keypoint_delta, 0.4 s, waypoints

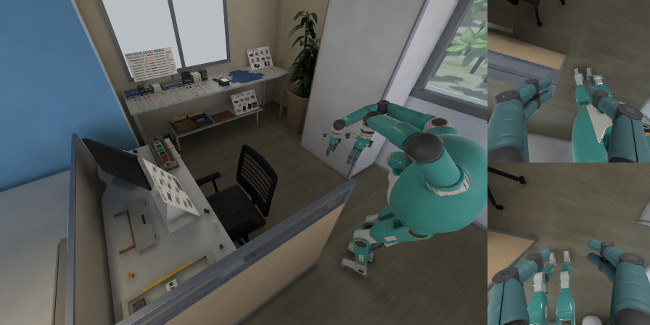R 622 964 1197, 0 100 1, 66 -1 75, 56, tips 0 -37 145, 12 36 146, -12 36 146. L 553 696 799, -1 100 1, 70 0 71, 51, tips 0 35 145, 12 -33 147, -12 -34 147. Base. Camera 1815, -2 66 75, 100 3 0

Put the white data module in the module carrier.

R499500502497499496503499503t500500500i500500500m500500500 L500500502504499503497499496t500500500i500500500m500500500 B493516524
